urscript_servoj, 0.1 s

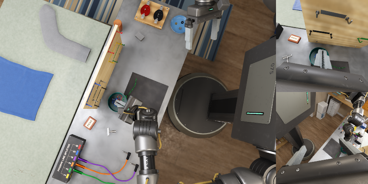R joints 85 51 -49 133 -64 40 -121, 344 -133 392, -25 73 -63, 74 57 37, 110. L joints 87 30 -109 111 -43 -49 -41, 606 133 126, 69 -20 -70, -27 -96 0, 4. Torso joints 817. Base. Camera 513 142 1088, 1 -8 -100, -98 -20 0
servoj([1.4880, 0.8921, -0.8521, 2.3274, -1.1256, 0.6905, -2.1088]) # right
rq_move(0) # right
servoj([1.5261, 0.5262, -1.9086, 1.9448, -0.7547, -0.8523, -0.7077]) # left
rq_move(246) # left
set_torso([0.817])
set_base([0.000, 0.000, 0.0000])

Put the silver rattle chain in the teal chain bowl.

servoj([1.4876, 0.8913, -0.8527, 2.3265, -1.1257, 0.6902, -2.1095]) # right
servoj([1.4182, 0.5303, -1.9579, 1.8685, -0.5332, -0.8852, -0.9032]) # left
rq_move(255) # left
set_base([0.000, 0.000, -0.0001])
